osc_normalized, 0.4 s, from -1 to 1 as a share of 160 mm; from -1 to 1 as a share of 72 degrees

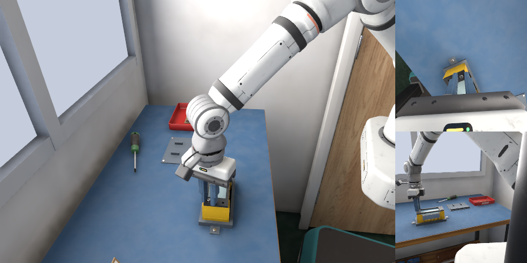R 510 417 881, 0 -1 -100, 100 -6 0, 15. Camera 318 852 1371, 38 -76 -54, -90 -43 -3

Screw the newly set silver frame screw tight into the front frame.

[0.003, -0.002, 0.001, 0.004, 0.005, 0.715, 0.73]
